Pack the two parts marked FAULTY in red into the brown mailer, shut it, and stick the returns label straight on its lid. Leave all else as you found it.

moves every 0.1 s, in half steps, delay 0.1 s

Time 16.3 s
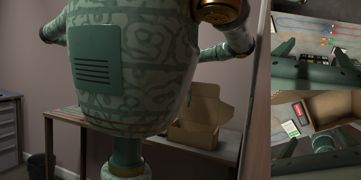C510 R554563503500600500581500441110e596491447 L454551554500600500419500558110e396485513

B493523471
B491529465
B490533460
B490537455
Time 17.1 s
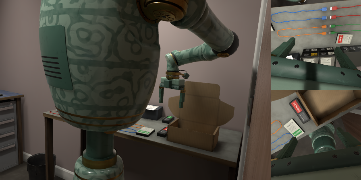C510 R546563499500600500566500425110e577491436 L460551571500600499433500575110e394485541

B488541450
B489539452
B490537456
B491533461
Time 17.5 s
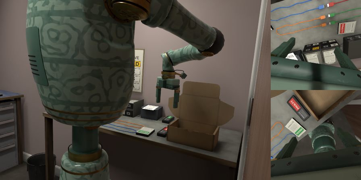C510 R541563497500600500554500416110e562491431 L466551581500600499445500583110e397485561

B492528466
B493523472
B495517479
B496511486
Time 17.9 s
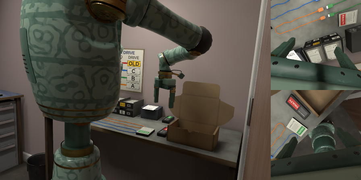C510 R537563497500600500546500411110e552491428 L471551587500600499453500588110e400485575

B498505494
hold
hold
hold
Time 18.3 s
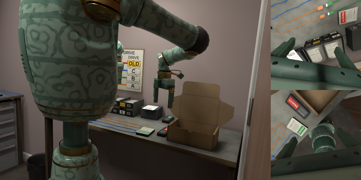C510 R537563497500600500545500411110e549491428 L472551588500600500454500589110e401485578

hold
hold
hold
R500498498
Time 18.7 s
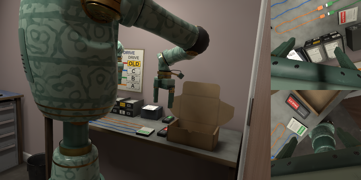C510 R537563497500600500545500411110e549491428 L472551588500600500454500589110e401485578

Re504504500 L500498500e500502502
Re506508500 Le498504504
Re508510500 L500498498e498506504
Re508508500 Le498504504
